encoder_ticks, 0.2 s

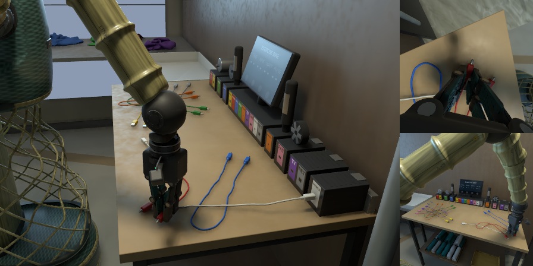R joints 142 43 -25 93 -22 -36 94, 588 -747 27, 0 1 -100, -84 54 1, 12. Torso joints 660. Base. Camera 564 -1401 523, 13 89 -43, 99 -13 2
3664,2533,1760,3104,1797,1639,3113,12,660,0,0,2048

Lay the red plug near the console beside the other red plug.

3659,2534,1761,3106,1791,1648,3120,23,660,0,0,2048
